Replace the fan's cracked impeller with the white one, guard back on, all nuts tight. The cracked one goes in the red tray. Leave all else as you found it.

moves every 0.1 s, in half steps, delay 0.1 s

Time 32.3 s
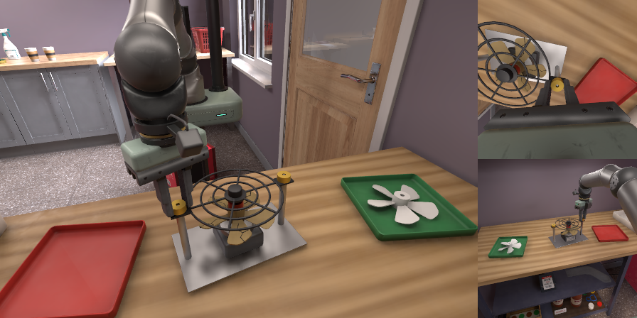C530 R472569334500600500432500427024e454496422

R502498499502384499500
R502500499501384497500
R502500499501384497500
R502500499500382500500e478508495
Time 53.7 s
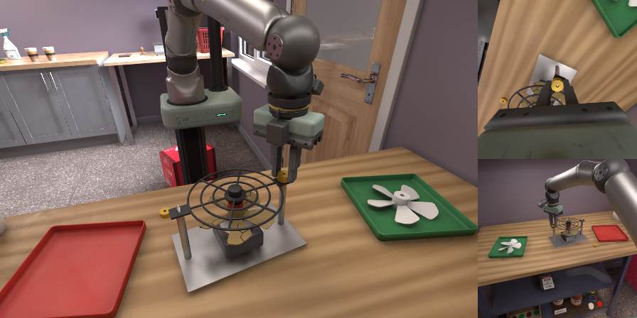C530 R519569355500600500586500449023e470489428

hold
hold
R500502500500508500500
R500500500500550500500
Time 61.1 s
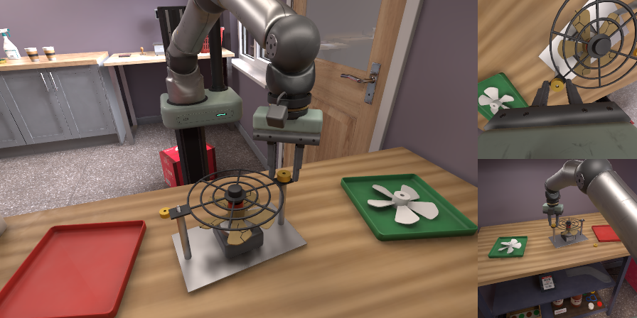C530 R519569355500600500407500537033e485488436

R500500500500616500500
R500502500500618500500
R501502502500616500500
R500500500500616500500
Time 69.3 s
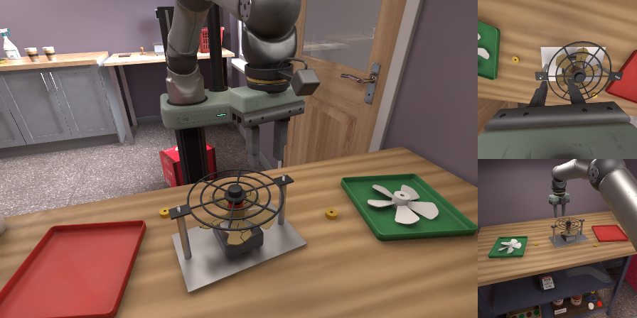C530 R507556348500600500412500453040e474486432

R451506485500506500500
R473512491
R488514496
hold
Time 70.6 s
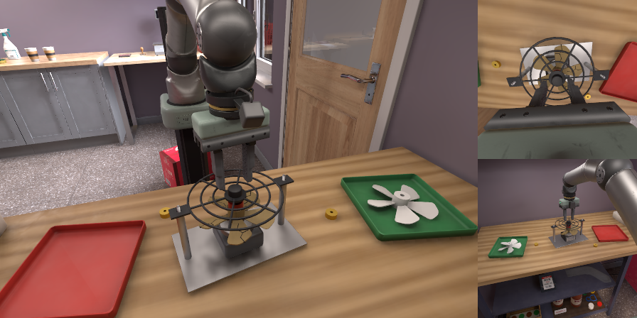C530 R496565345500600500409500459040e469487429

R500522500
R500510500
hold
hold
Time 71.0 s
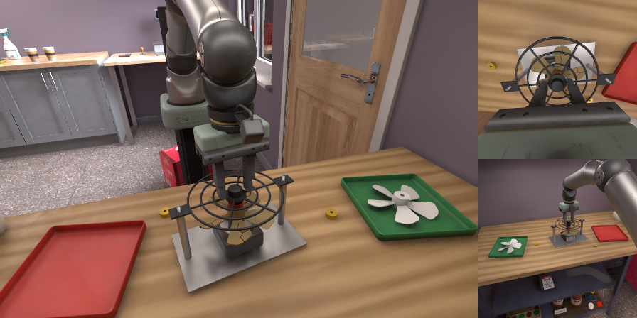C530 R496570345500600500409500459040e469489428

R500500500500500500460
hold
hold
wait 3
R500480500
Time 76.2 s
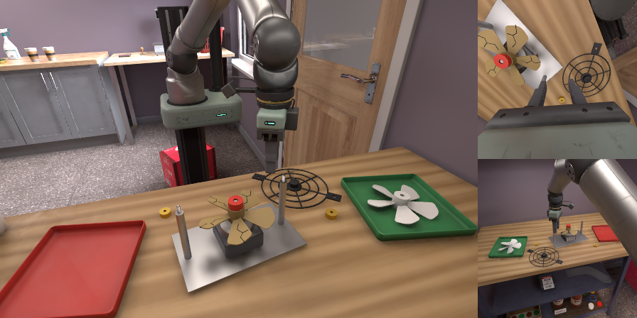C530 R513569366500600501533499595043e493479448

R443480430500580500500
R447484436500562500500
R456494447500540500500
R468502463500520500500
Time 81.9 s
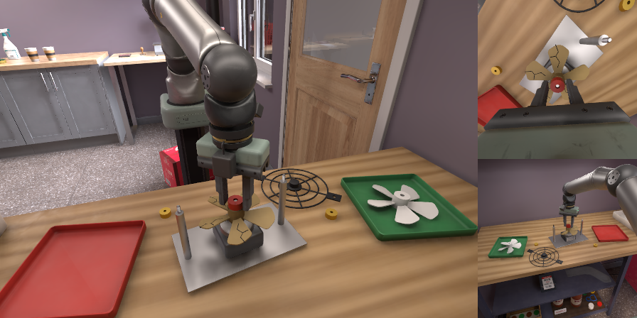C530 R496576345500600500590500457036e458494423

R503498501500614500500
R500500500500616500500
R500500500500616500500
R500500500500618500500
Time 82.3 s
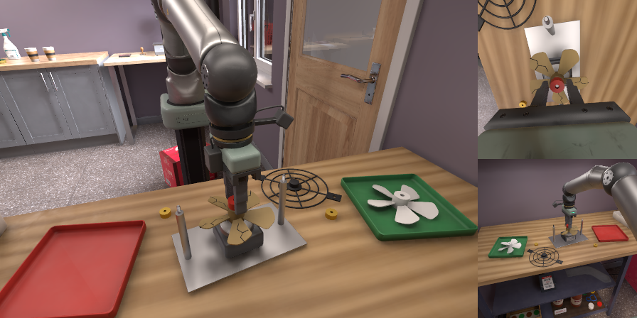C530 R496576345500600500527500404036e462492425

R500500500500618500500
R500500500500616500500
R500500500500616500500
R500500500500616500500
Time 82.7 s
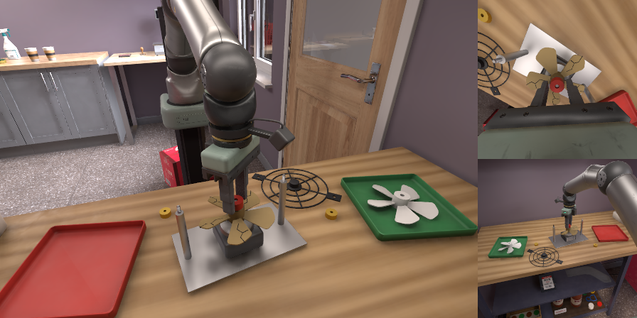C530 R496576345500600500442500419036e467491426

R500500500500618500500
R500500500500616500500
R500502500500616500500
R500502500500618500500
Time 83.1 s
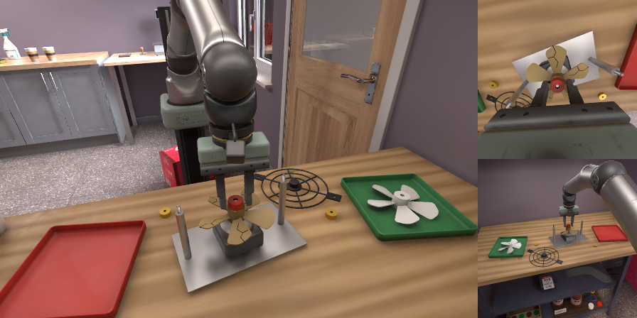C530 R496576345500600500400500494036e472491428

R500500500500618500500
R500500500500616500500
R500500500500616500500
R500500500500616500500
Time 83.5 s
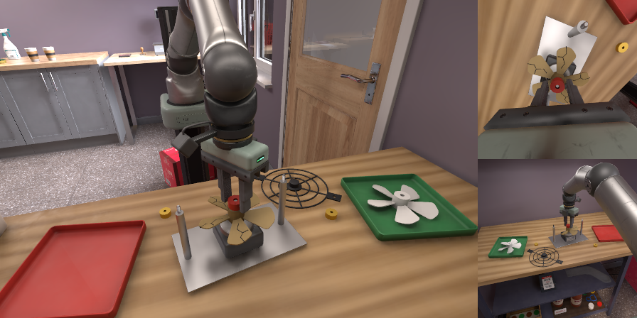C530 R496576345500600500434500575036e477492429

R501500502500616500500
R500500500500616500500
R500500500500616500500
R500500500500608500464
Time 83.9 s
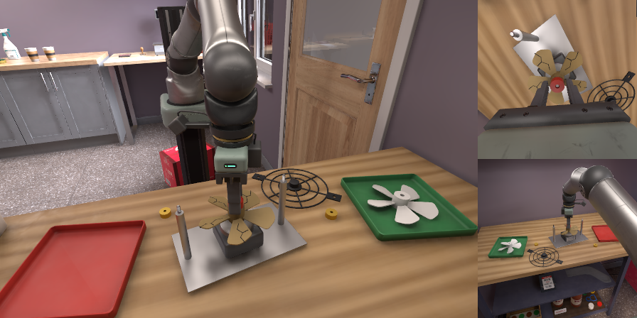C530 R496576345500600500517500599036e482493431

R500500500500568500500
hold
hold
R500500500500500500500
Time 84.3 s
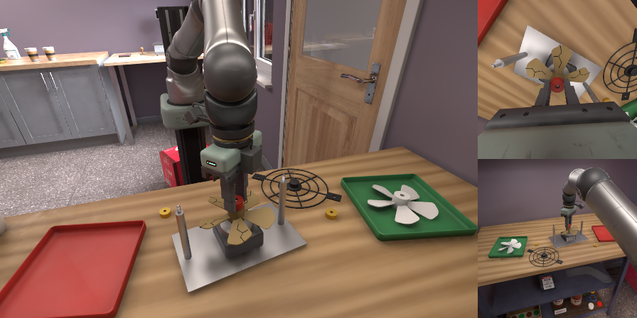C530 R496576345500600500555500583026e484495431

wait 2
R500500500500450500500
R500500500500400500500
R500500500500384500500
R500500500500384500500e485494495
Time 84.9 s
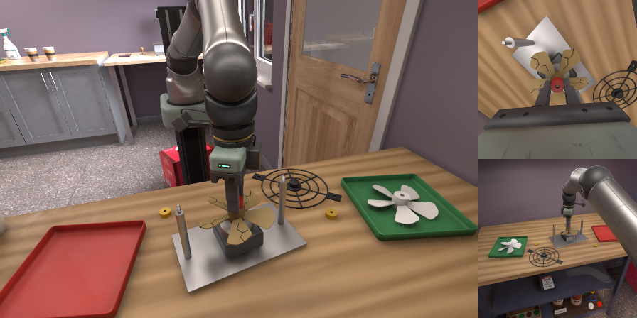C530 R496576345500600500510500600026e482494431

R500500500500382500500
R500500500500382500500
R500500500500384500500
R500500500500384500500
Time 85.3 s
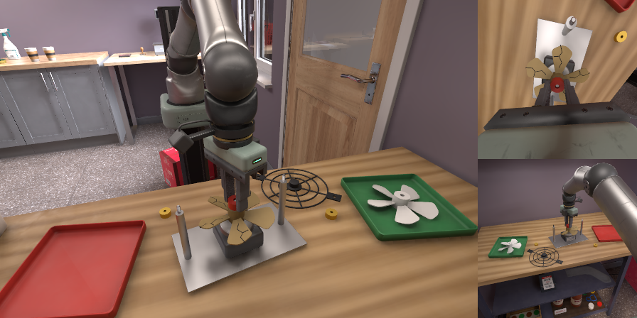C530 R496576345500600500421500561026e477492430

R500500500502384499500
R500500500502382499500
R500500500500382500500
R500500500500384500500
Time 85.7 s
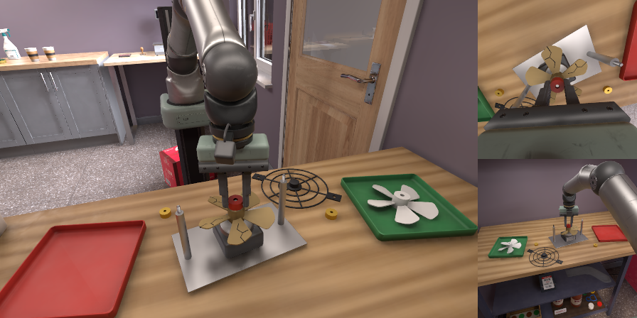C530 R496576345500600500401500487026e473491428

R500500500500384500500
R500500500500382500500
R500500500500384500500
R500500500500384500500
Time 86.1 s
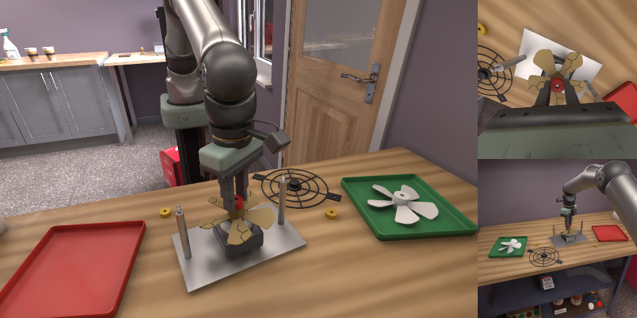C530 R496576345500600500448500415026e468491427

R500500500500384500500
R500500500500384500500
R500500500500382500500
R500500500500382500500
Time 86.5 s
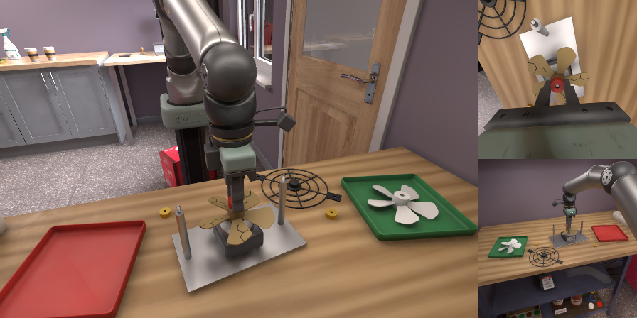C530 R496576345500600500534500406026e463492425

R500500500500384500500
R500500500500392500510
R500500500500432500500
hold
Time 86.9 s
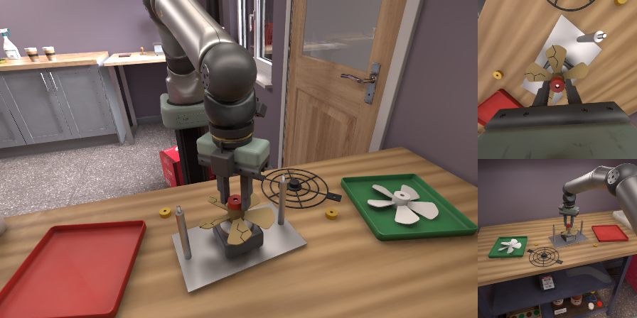C530 R496576345500600500592500461036e458493424

hold
R500500500500508500500
R500500500500550500500
R500500500500594500500
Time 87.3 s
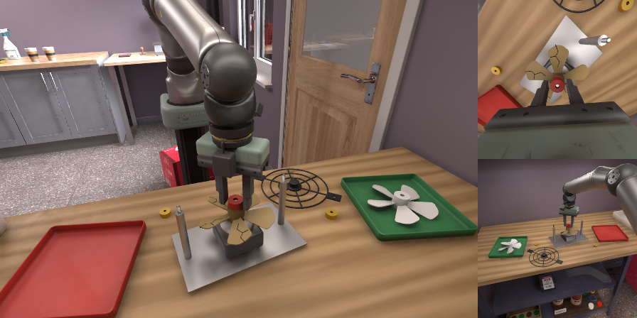C530 R495576345500600500586500450036e459493424

R503500501500614500500
R500500500500616500500
R500500500500616500500
R500500500500616500500
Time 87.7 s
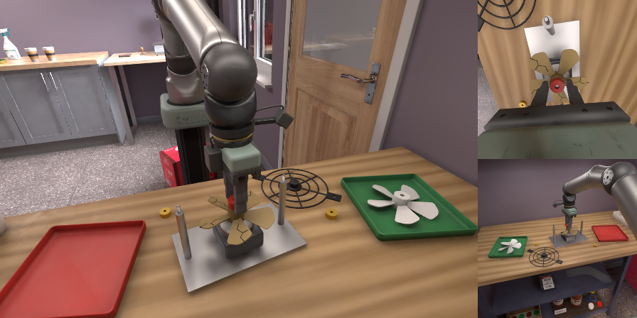C530 R496576345500600500527500404036e462492425

R500500500500618500500
R500498500500618500500
R500500500500616500500
R500500500500616500500
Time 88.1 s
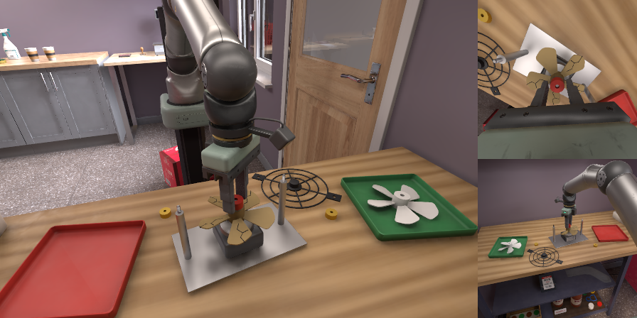C530 R496576345500600500442500419036e467491427

R500500500500616500500
R500500500500616500500
R500502500500616500500
R500500500500618500500
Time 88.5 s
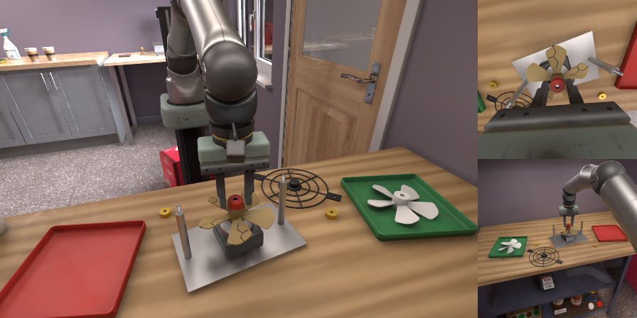C530 R496576345500600500400500495036e472491428

R500500500500618500500
R500500500500616500500
R500500500500616500500
R500500500500616500500
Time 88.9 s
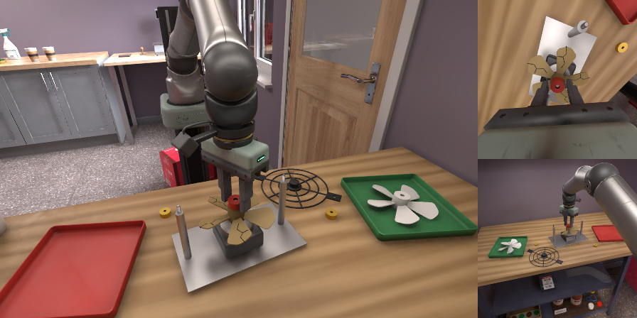C530 R496576345500600500434500575036e477492429

R501500502500616500500
R500500500500618500500
R500500500500618500500
R500500500500608500464
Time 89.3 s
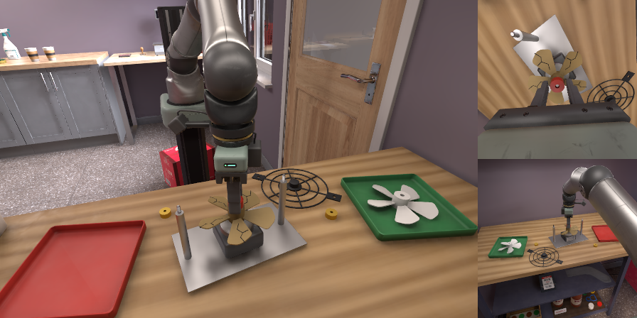C530 R496576345500600500528500596036e483494431

R500500500500566500500
R500500500500522500500
hold
R500500500500500500500
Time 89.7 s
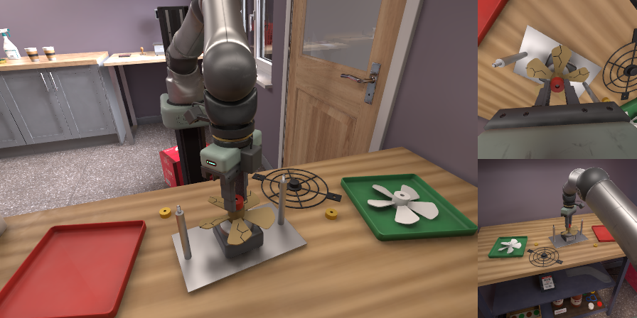C530 R496576345500600500555500583026e484495431

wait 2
R500500500500450500500
R500500500500400500500
R500500500500384500500
R500500500500384500500
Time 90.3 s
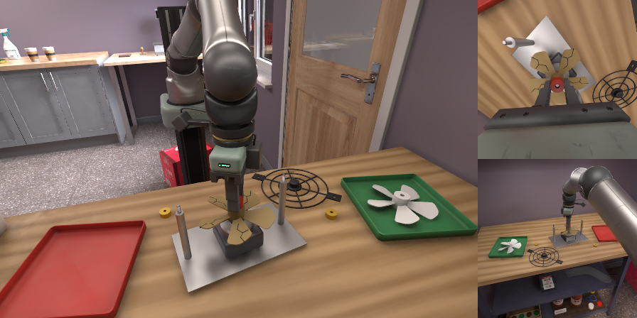C530 R496576345500600500510500600026e482494431

R500500500500384500500
R500500500500382500500
R500500500500382500500
R500500500500384500500
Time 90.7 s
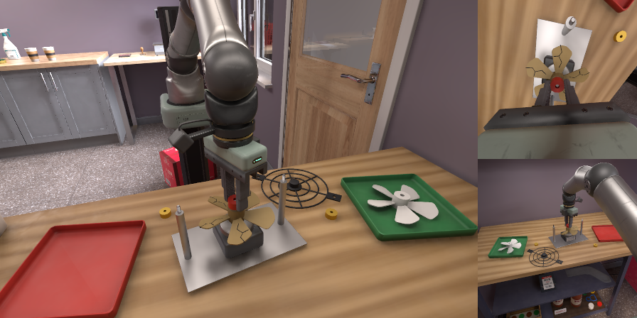C530 R496576345499600500421500561026e476492429

R499500498502384499500e481500495
R499500498502382499500
R500500500500382500500
R500500500500384500500
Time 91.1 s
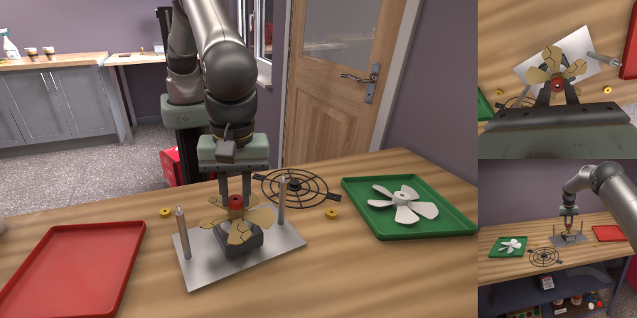C530 R496576345500600500401500487026e473491428

R500500500502384499500
R500500500502384499500
R500500500500382500500
R500500500500382500500
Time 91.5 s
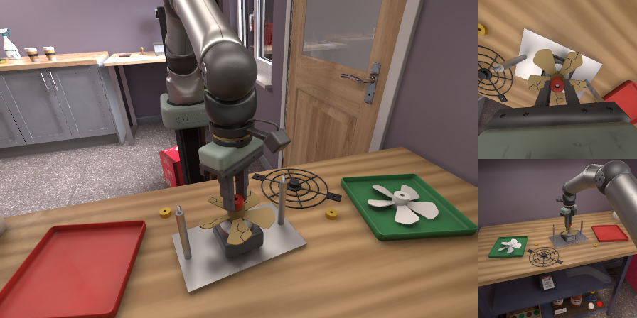C530 R496576345500600500458500409026e467491427

R500500500500384500500
R500500500500384500500
R500500500500384500500
R500500500500384500500
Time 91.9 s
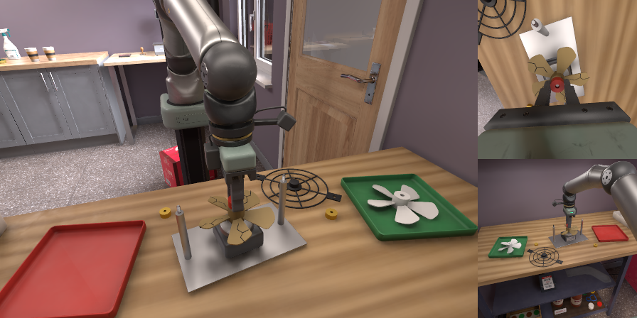C530 R496576345500600500534500406026e463492425

R500500500500382500500
R500500500500390500510
R500500500500434500500
R500500500500478500500
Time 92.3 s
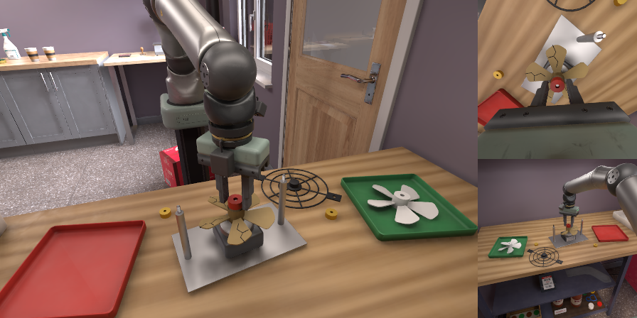C530 R496576345500600500593500463036e458493424

hold
R500500500500508500500
R500500500500550500500
R500500500500594500500
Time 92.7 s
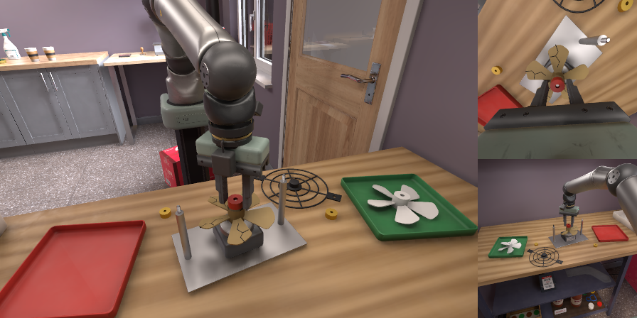C530 R495576345500600500586500450036e459493424

R503500501500614500500
R500500500500616500500
R500500500500616500500
R500500500500618500500
